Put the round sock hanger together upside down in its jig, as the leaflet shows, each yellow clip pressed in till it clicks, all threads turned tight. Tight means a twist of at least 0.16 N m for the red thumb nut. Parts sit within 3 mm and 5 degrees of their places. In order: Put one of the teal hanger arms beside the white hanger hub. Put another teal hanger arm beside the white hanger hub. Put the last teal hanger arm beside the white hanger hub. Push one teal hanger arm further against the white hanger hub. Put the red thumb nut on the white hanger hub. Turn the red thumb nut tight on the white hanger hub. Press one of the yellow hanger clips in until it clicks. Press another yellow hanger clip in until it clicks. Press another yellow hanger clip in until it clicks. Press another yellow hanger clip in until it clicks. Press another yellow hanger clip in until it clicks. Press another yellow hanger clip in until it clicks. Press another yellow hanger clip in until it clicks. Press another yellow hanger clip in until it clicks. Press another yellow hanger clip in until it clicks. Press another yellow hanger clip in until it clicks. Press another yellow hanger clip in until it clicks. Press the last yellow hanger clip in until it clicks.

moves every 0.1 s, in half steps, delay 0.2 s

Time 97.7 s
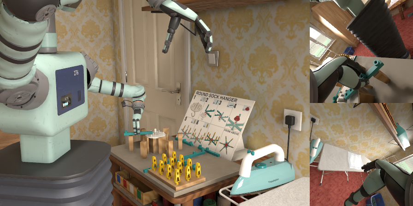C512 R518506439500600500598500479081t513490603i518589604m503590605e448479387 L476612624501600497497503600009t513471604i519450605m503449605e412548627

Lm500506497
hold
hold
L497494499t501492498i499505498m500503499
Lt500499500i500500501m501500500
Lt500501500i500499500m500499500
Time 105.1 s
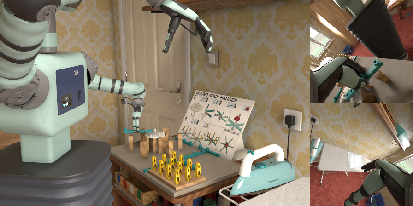C512 R518506439500600500598500479081t513490603i518589604m503590605e448479387 L475608624500600500497500600009t513471604i518450605m504450605e412545628

L499510498
L500508500
hold
hold
L498496497
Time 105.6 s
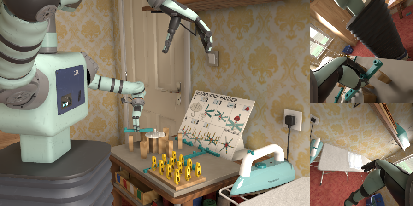C512 R518506439500600500598500479081t513490603i518589604m503590605e449479387 L476608624500600501497499600009t513472604i517450605m504450605e411544628

hold
hold
hold
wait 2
L497502499497502499500
L497508502496504500500
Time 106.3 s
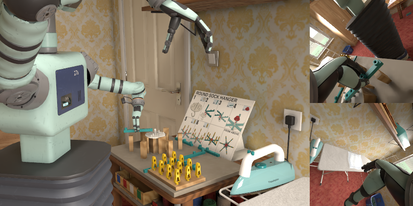C512 R518506439500600500598500479081t513490603i518589604m503590605e449479387 L476608624500600501497499600009t513472604i517450605m504450605e411544628

L497508502
L497506499
L497508499
L499510498
L499506498
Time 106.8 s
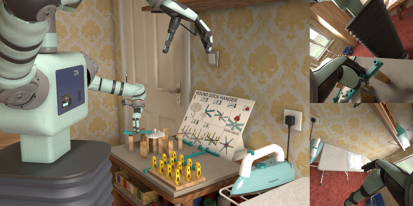C512 R518506439500600500598500479081t513490603i518589604m503590605e449479387 L475611624500600499499501600009t513472604i517450605m504450605e412546628

hold
L497498499
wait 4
Lt501492497i500505498m500502499
L499496498t501500500i500501500m500501500
Lt500501500i500499500m500499500
L499492498t500501500i500498500m500498500
L499470498t500502500i500498500m500498500
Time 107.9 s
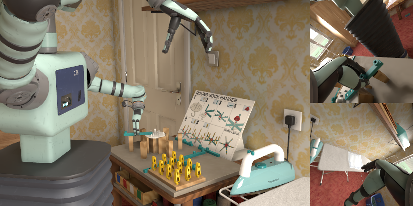C512 R518506439500600500598500479081t513490603i518589604m503590605e449479387 L475612624500600499499501600011t513473605i518449605m504449605e413547627

L506448494t500502500i500497500m500497500
L535446477500490500500t500503500
L567456460500480500500i500498500m500498500
L587476450500476500500
L595494448500474500500i500499500m500499500
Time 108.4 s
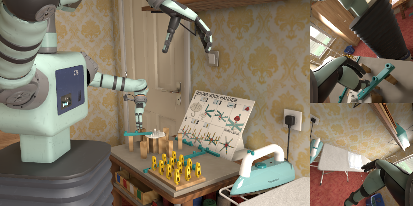C512 R518506439500600500598500479081t513490603i518589604m503590605e448479387 L481603621500600499494501600018t513476605i518446605m504446605e413542629

L596504447500474500500
L595512448499474498500
L592518447501474497500
L590524448501474497500
L587534450501474497500
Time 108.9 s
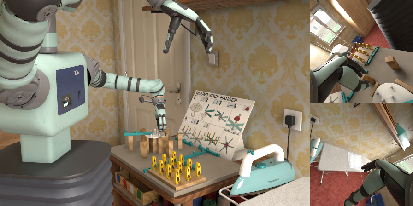C512 R518506439500600500598500479081t513490603i518589604m503590605e449479388 L507604607499600500470500595019t513477605i518445605m504445605e430545630

L582544453501476497500
L573556458500480496500
L559566466500484496500
L534560478501490497500
L510544490502494499500
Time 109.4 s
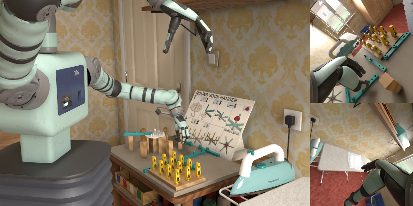C512 R518506439500600500598500479081t513490603i518589604m503590605e448479387 L529617595499600499451500587020t513477605i518445605m504445605e448557624

L500522496
hold
hold
L499498498
hold
